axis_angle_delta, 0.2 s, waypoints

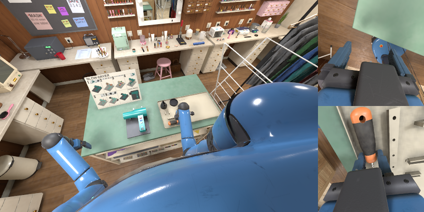R 387 -354 17, 0 0 -100, 98 -20 0, 33. L 441 371 121, 1 0 -100, 1 -100 0, 94. Base. Camera 94 -30 860, 50 -23 -83, -42 -91 0

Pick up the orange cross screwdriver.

right position: 0.0 0.0 0.0; rotation: -0.32 -0.91 -0.25 0.1; gripper: 0.0
left position: 0.0 0.0 0.0
base: 0.0 0.0 0.0
